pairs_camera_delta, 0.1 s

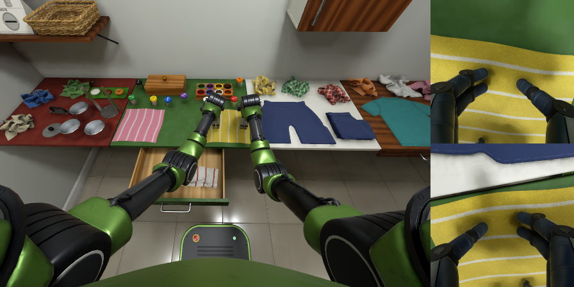R 164 -120 954, 0 55 84, -10 83 -54, 39, tips 0 -29 146, 12 28 147, -12 27 147. L 4 -124 957, 0 55 84, 1 -84 55, 39, tips 0 29 145, 12 -27 147, -12 -28 147. Base. Head 0 57. Camera 1565, 0 -54 -84

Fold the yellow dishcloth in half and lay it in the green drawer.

R: position x=-1 y=+4 z=+7 rotation rx=+0.1 ry=+0.0 rz=+0.0 grip=+1 thumb thumb_x=+0 thumb_y=+0 thumb_z=+0 index index_x=+0 index_y=+0 index_z=+0 middle middle_x=+0 middle_y=+0 middle_z=+0 | L: position x=+0 y=+4 z=+7 rotation rx=+0.1 ry=+0.0 rz=+0.0 thumb thumb_x=+0 thumb_y=+0 thumb_z=+0 index index_x=+0 index_y=+0 index_z=+0 middle middle_x=+0 middle_y=+0 middle_z=+0 | base forward=+0 left=+0 turn_left=+0.0
